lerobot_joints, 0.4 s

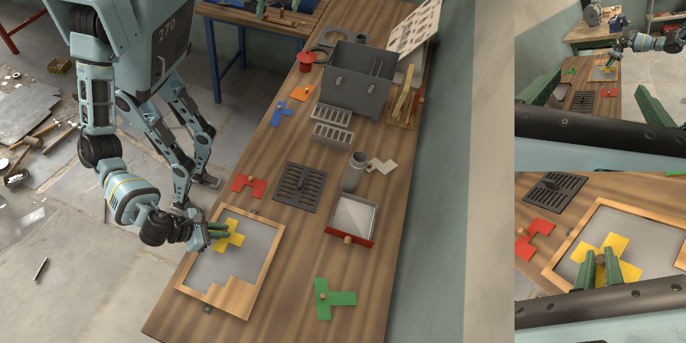R joints 21 34 19 74 -98 69 -74, 483 -484 71, 62 51 -59, 63 -78 -1, 14. L joints 50 37 -15 126 -81 65 -48, 414 96 432, 15 -96 -23, -93 -6 -37, 110. Torso joints 469. Base. Camera 728 -842 940, -22 55 -80, 93 37 0
{"right_j1.pos": 20.9, "right_j2.pos": 34.4, "right_j3.pos": 19.3, "right_j4.pos": 74.2, "right_j5.pos": -97.9, "right_j6.pos": 69.3, "right_j7.pos": -73.6, "right_grip.pos": 13, "left_j1.pos": 50.3, "left_j2.pos": 37.1, "left_j3.pos": -15.3, "left_j4.pos": 126.1, "left_j5.pos": -81.2, "left_j6.pos": 65.5, "left_j7.pos": -47.8, "left_grip.pos": 100, "t1.pos": 468.7, "forward.pos": 0.0, "left.pos": 0.0, "turn_left.pos": 0.0}

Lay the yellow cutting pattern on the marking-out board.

{"right_j1.pos": 21.3, "right_j2.pos": 34.1, "right_j3.pos": 18.9, "right_j4.pos": 72.7, "right_j5.pos": -98.0, "right_j6.pos": 68.8, "right_j7.pos": -74.9, "right_grip.pos": 0, "left_j1.pos": 50.3, "left_j2.pos": 37.1, "left_j3.pos": -15.3, "left_j4.pos": 126.1, "left_j5.pos": -81.2, "left_j6.pos": 65.5, "left_j7.pos": -47.8, "left_grip.pos": 100, "t1.pos": 468.8, "forward.pos": 0.0, "left.pos": 0.0, "turn_left.pos": 0.0}
